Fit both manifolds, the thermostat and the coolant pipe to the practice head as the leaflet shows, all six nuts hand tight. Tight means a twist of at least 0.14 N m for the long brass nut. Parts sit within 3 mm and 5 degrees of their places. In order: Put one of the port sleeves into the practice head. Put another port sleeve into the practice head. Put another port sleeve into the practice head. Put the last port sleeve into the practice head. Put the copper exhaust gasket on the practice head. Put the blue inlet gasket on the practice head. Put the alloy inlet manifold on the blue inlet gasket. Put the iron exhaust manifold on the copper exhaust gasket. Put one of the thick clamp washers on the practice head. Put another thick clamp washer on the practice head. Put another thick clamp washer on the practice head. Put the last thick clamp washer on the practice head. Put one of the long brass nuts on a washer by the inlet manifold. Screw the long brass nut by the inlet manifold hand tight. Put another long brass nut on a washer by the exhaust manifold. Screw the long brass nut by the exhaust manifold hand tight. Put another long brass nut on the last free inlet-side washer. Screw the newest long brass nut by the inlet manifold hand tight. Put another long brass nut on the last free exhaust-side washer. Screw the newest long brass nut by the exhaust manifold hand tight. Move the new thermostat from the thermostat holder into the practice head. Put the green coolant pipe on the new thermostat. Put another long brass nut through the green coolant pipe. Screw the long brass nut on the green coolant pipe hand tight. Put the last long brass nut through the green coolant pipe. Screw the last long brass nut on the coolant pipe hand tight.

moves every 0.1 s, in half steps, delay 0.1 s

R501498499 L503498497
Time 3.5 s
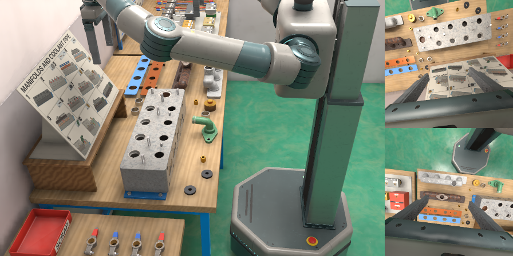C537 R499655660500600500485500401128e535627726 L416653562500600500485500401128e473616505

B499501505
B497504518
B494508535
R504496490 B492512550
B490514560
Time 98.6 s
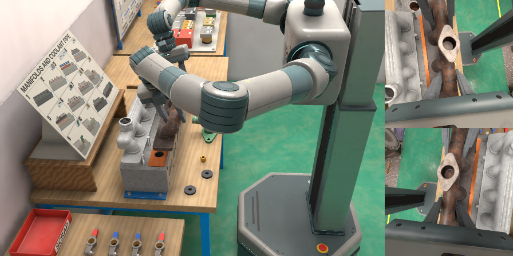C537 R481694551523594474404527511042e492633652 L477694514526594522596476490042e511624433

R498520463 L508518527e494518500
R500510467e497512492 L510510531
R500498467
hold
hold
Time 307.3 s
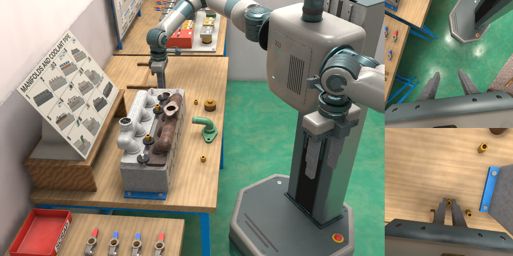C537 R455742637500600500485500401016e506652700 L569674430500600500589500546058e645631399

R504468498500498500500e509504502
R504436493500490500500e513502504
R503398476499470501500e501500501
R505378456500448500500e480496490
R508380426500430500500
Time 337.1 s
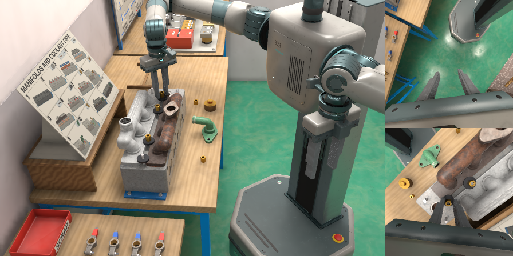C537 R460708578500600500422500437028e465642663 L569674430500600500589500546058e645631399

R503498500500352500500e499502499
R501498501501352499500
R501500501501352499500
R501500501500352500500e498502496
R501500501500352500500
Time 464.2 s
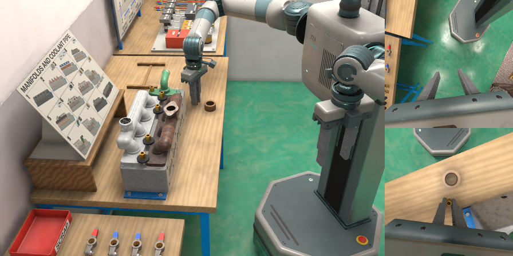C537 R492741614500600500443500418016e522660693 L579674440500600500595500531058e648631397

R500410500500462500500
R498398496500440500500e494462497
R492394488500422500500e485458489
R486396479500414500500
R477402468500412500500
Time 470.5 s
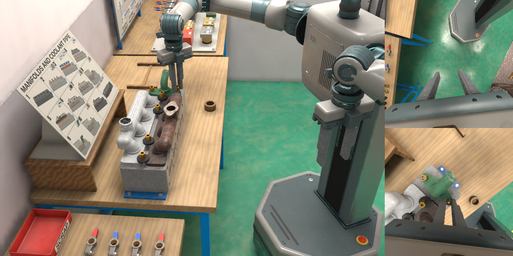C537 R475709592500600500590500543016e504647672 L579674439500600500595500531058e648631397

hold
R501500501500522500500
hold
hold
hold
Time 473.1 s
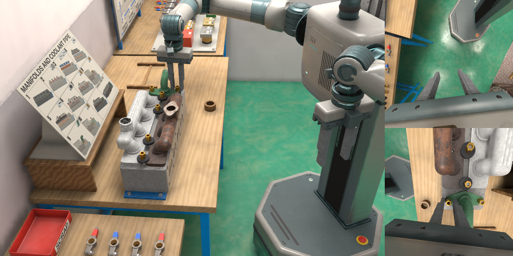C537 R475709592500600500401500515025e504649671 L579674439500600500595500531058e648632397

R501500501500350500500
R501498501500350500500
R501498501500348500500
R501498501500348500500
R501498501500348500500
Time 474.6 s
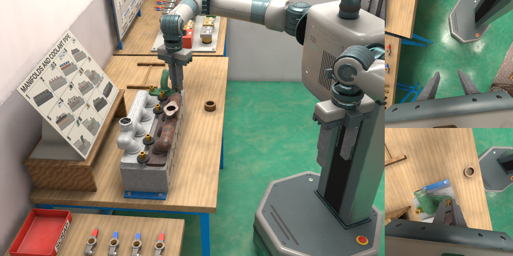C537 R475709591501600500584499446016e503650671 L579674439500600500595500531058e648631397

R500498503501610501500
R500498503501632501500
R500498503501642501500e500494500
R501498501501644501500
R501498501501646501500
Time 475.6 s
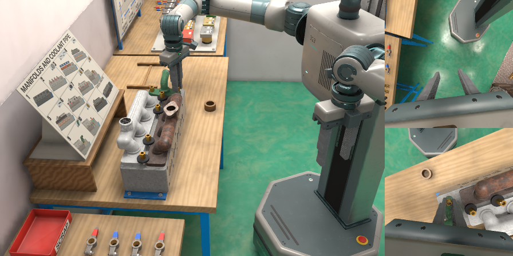C537 R475709592500600500434500425016e503650671 L579674439500600500595500531058e648632397

R501498501501646501500
R501498501501644501500e499496499
R500498500501644501500
R500498500500644500500
R500498500500644500500e498494496
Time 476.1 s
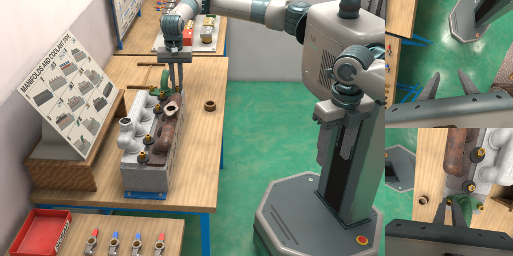C537 R475710592500600500402500518016e504649671 L579674440500600500595500531058e648631397

R499498501501644501500
R499498501501646501500
R499498501501646501500
R499498501501646501500e499496499
R499498501501644501500
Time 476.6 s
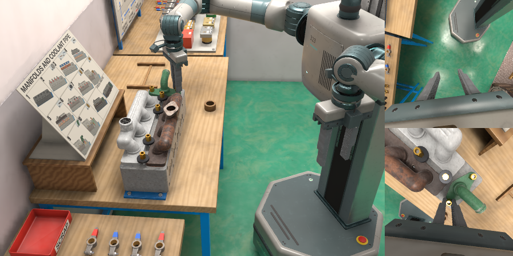C537 R475710592501600500465500594016e504648671 L579674439500600500595500531058e648632397

R499498501501644501500
R499498501501644501500e500492500
R499498501501644501500
R500498503501646501500
R500498503501646501500
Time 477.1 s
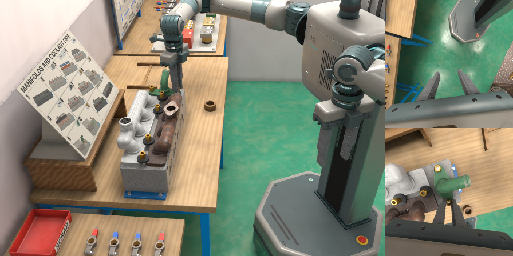C537 R475710591501600500562500579016e504647671 L579674439500600500595500531058e648632397

R500498503501632501500
R500498503501590501500
hold
hold
hold
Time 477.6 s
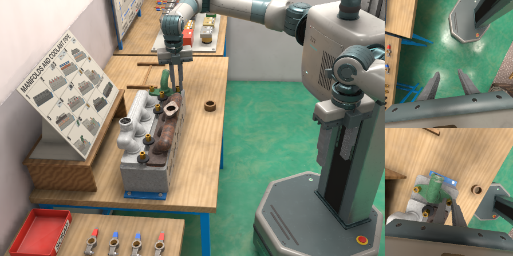C537 R475710591500600499599500511016e504648672 L579674439500600500595500531058e648632397

hold
R500498503500500500515
R500498503500500500509
R500498503501498501500
R501498501501466501500
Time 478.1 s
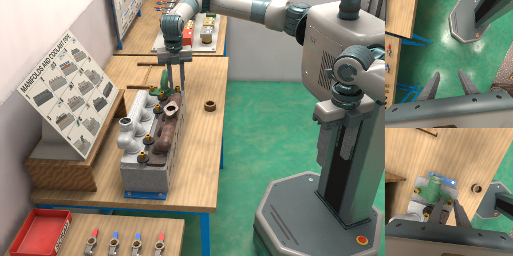C537 R475710592500600499600500509027e504648672 L579674439500600500595500531058e648632397

R503498500500422500500e497496494
R503498500500384500500
R501498501500366500500
R501500501500358500500
R501500501500356500500
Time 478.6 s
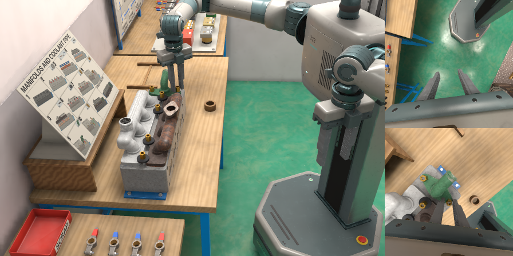C537 R475710592500600500581500559025e504647671 L579674439500600500595500531058e648631397

R501498501500356500500e497500494
R501498501500356500500
R501498501500356500500
R501500501500356500500
R501500501500356500500
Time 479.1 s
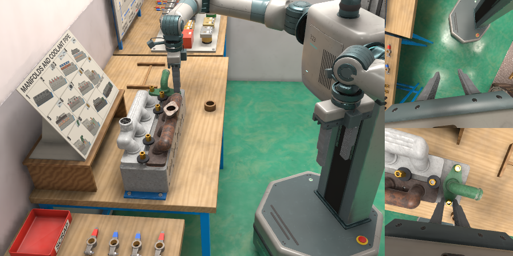C537 R475710592500600500492500600025e503648671 L579674439500600500595500531058e648631397

R501498501500356500500e500502500
R501498501499354499500
R501498501499354499500
R501498501500356500500
R501498501500356500500e498498496
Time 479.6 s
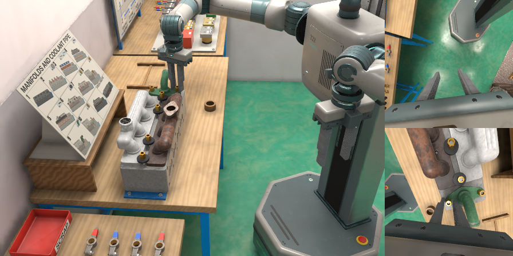C537 R475710592500600500410500544025e504649671 L579674439500600500595500531058e648631397

R501498501500356500500
R501498501500356500500
R501498501500356500500
R501498501500356500500
R501498501500356500500e497500494
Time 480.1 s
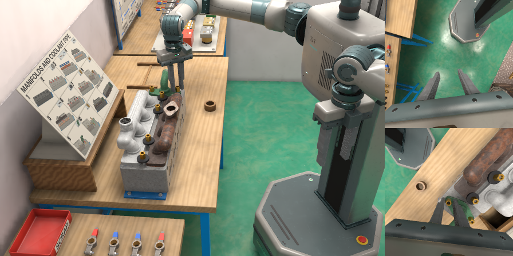C537 R475710592500600500416500446025e504649671 L579674439500600500595500531058e648632397

R501498501500354500500
R501500501500354500500
R503500503501356499500
R501500501501356499500e498500496
R501498501500356500500
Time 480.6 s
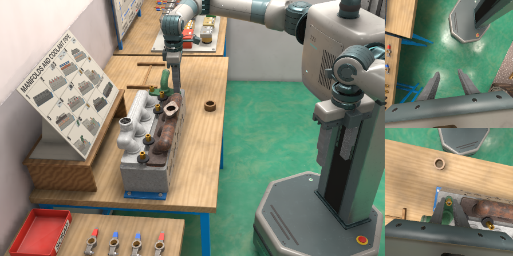C537 R475710592500600500503500400025e504650671 L579674439500600500595500531058e648631397

R501498501500356500500
R501498501500376500475
R501498501500418500500
hold
hold
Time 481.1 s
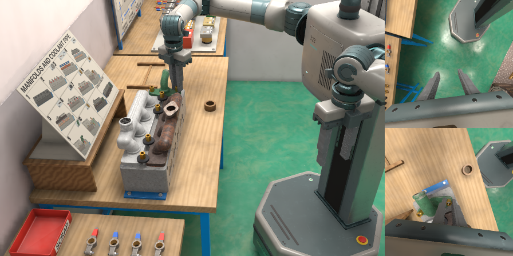C537 R475710592500600500581500441017e503650671 L579674439500600500595500531058e648632397

R500498503500518500500
R500498503500564500500
R500498503500606500500e498494496
R500498503500632500500
R500498503501642501500
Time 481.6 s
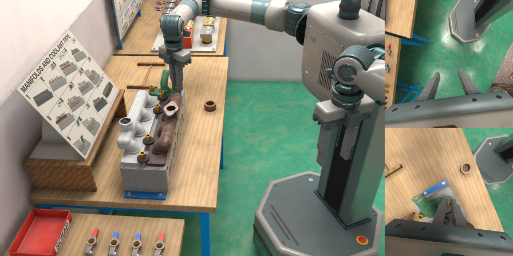C537 R475710592500600500567500426017e503651671 L579674439500600500595500531058e648631397

R500498503501646501500
R500498503501646501500e498494496
R500498503501646501500
R500498503501646501500
R500498503501648501500
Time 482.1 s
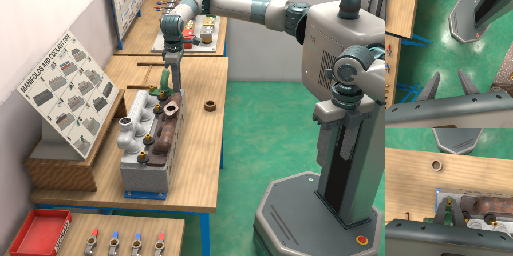C537 R475710592500600500473500404017e504650671 L579674439500600500595500531058e648632397

R500498503501646501500
R500498503501646501500e499496499
R500498503501646501500
R500498503501646501500
R500498503501646501500e498494496
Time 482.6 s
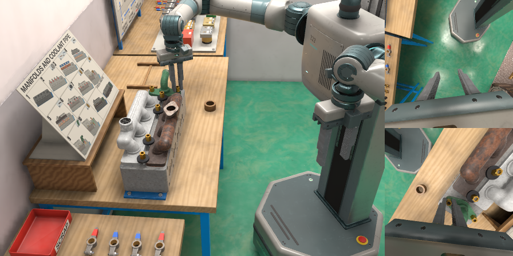C537 R475710592500600500403500474017e504649671 L579674439500600500595500531058e648631397

R500498503501646501500
R500498503501646501500
R500498503501644501500
R499498501501644501500e499494499
R499498501501644501500
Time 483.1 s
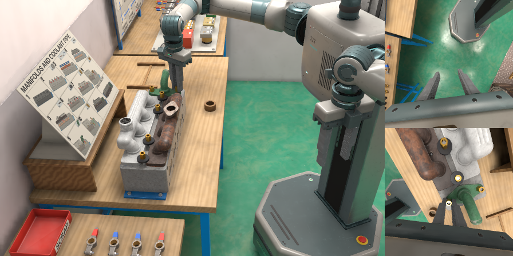C537 R475710592500600500428500570017e504649671 L579674439500600500595500531058e648632397

R499498501501646501500
R500498503501646501500
R500498503501646501500e500492500
R500498503501646501500
R500498503501644501500
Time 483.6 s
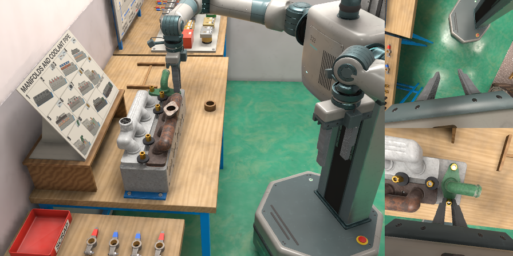C537 R475710592501600500523500597017e504648672 L579674439500600500595500531058e648632397

R500498503501644501500
R500498503501644501500
R500498503501636501500
R500498503501596501500
hold
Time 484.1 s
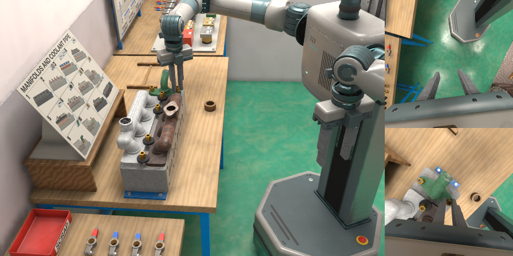C537 R475710591500600499595500532017e504648672 L579674439500600500595500531058e648632397

hold
R500498503500506500500
hold
R500498503500500500515
R500498503500500500508
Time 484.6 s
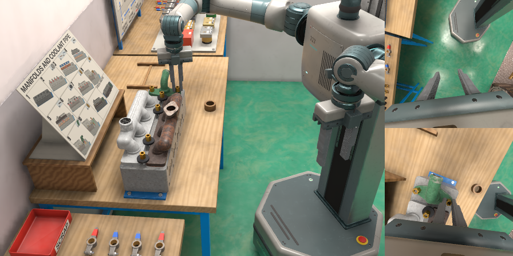C537 R475710591500600499600500509017e504648672 L579674439500600500595500531058e648632397

hold
R503498500500470500500e497496494
R503498500500426500500
R503498500500388500500
R501500501500366500500e497502494
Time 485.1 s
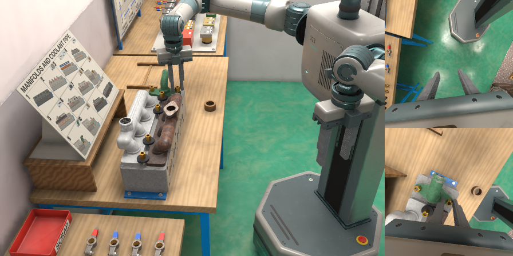C537 R475710592500600500597500524025e504648672 L579674439500600500595500531058e648631397

R501500501500360500500
R501498501500356500500
R501498501500356500500e499502499
R501498501500356500500
R501500501500356500500
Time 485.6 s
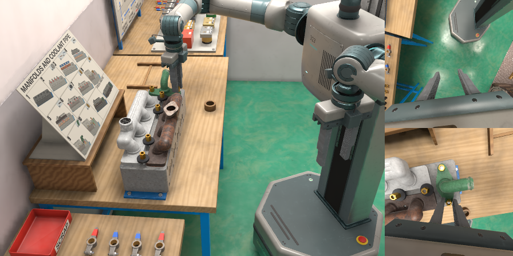C537 R475710592500600500534500594025e504648671 L579674439500600500595500531058e648631397

R501500501500356500500
R501498501500356500500e500500500
R501498501499356499500
R501498501499356499500
R501498501499354499500
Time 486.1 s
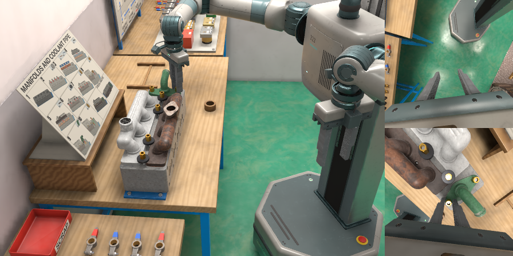C537 R475710592500600500437500578025e503649671 L579674439500600500595500531058e648632397

R501498501500354500500e499504499
R501498501500356500500
R501498501500356500500
R501500501500356500500e499500499 Le496498502
R501500501500356500500
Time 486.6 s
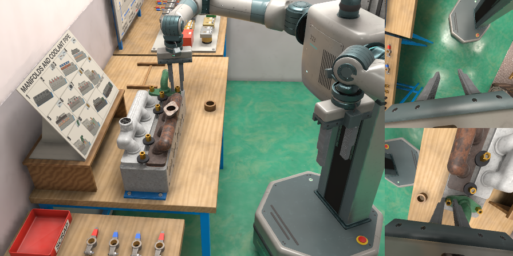C537 R475710592500600500401500486025e503649671 L579674439500600500595500531058e648631397

R501498501500356500500
R501498501499356499500
R501498501500356500500e498498496
R501498501500356500500
R501498501500354500500
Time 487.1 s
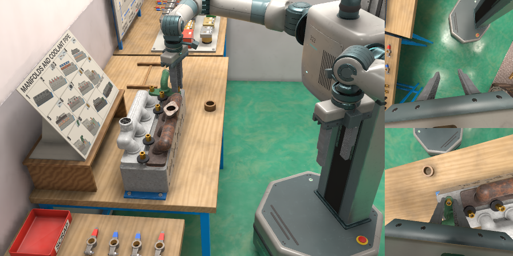C537 R475710592500600500461500408025e504650671 L579674439500600500595500531058e648631397

R501498501500354500500
R501498501500356500500
R501500501500356500500
R501498501500372500475e497500492
R501498501500414500500
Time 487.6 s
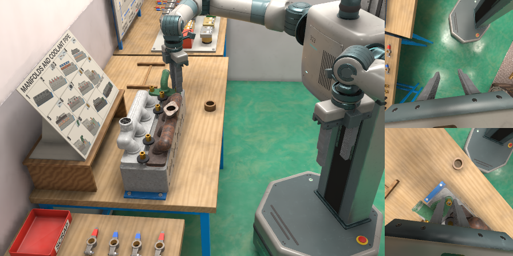C537 R475710592500600500559500419025e504651672 L579674439500600500595500531058e648631397

hold
hold
R500498503501514501500
R500498503501558501500
R500498503501602501500
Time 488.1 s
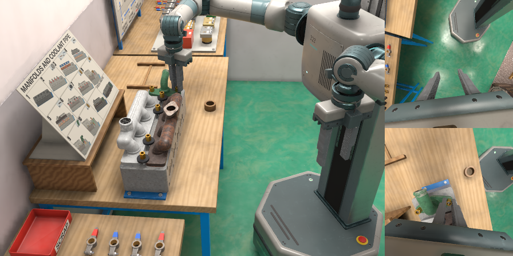C537 R475710591500600500583499445017e504650671 L579674439500600500595500531058e648631397

R500498503501630501500e500494500
R500498503500640500500
R501498501500644500500
R501498501500646500500
R501498501500646500500
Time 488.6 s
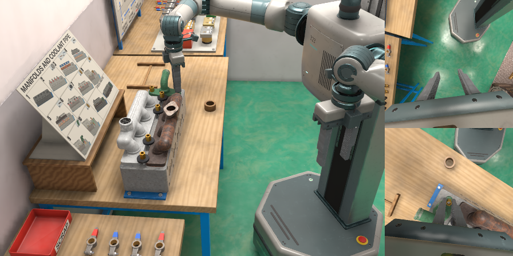C537 R475710592500600500515500401017e504650671 L579674439500600500595500531058e648631397

R501498501500646500500e498494496
R501498501501644501500
R501498501501644501500
R501498501500644500500
R501498501500644500500
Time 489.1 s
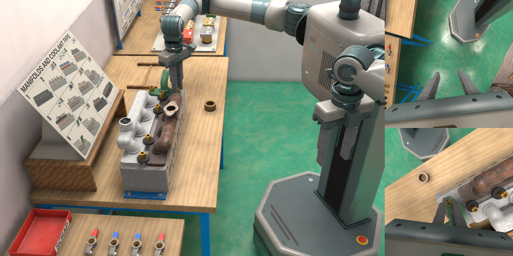C537 R475710592500600500423500437017e504649671 L579674439500600500595500531058e648631397

R501498501500644500500e500494500
R500498500500646500500
R500498500500646500500
R500498500500646500500
R500498500500644500500
